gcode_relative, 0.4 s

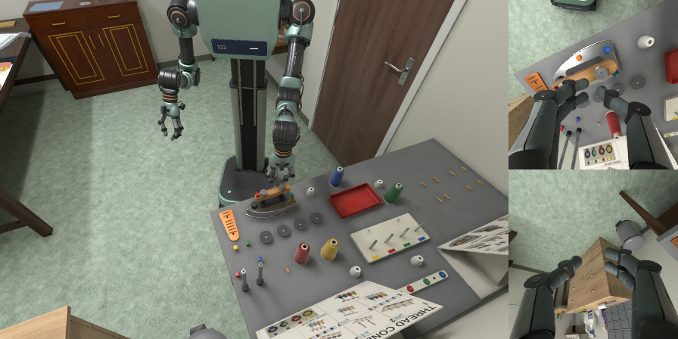R 390 -278 188, 39 -11 -91, 36 93 5, 32, tips 0 -25 145, 12 24 147, -12 24 147. L 580 213 184, 0 0 -100, -5 100 0, 10, tips 0 13 145, 12 -14 146, -12 -14 146. Base. Camera 1185 195 942, -64 -8 -76, -12 99 0

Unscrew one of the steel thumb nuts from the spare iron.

T1 G91 G1 X0.0 Y0.0 Z0.0 A0.0 B0.0 C0.0 S32.3
T2 G91 G1 X-4.3 Y7.2 Z-6.0 A-0.1 B0.0 C-45.0 S0.0
T2 M100 (thumb) 0.0 -3.4 -1.5
T2 M100 (index) 0.0 3.6 -0.9
T2 M100 (middle) 0.0 3.6 -0.9
